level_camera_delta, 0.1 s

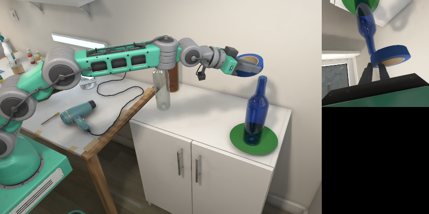R 287 454 784, 89 41 23, -25 0 97, 20. Camera 826, -5 61 79, 100 9 0

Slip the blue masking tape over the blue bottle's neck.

R533494470500506498481
